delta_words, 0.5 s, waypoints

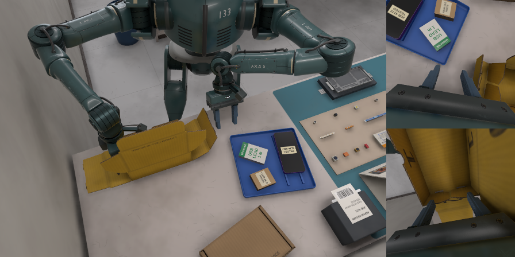R -237 787 385, 0 100 -1, 35 -1 -94, 76. L 103 780 496, 11 89 -43, -94 -4 -33, 50. Base. Camera 865, -1 86 52, 100 1 0

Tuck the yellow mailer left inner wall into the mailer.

R left 3 down 14 tipaway 0 close 1 L left 57 down 20 near 20 tipnear 11 ccw 1 tipleft 9 B500500500
